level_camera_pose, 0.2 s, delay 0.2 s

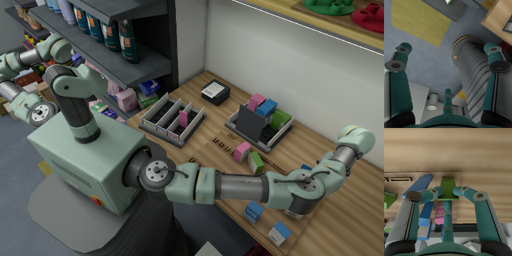R 502 809 453, 0 100 -1, 25 -1 -97, 24, tips 0 -20 147, 17 10 147, -17 10 146. L -503 724 831, 0 100 0, 97 0 22, 142, tips 0 82 147, 71 -41 147, -71 -41 147. Base. Camera 929, 0 75 66, 100 -1 0
R625702363500600499525499403024t500500500i500500500m500500500 L374681458500600500597500522142t500500500i500500500m500500500 B500500500

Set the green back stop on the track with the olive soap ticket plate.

R625703363500600499525499403015t500506500i496497500m504498500
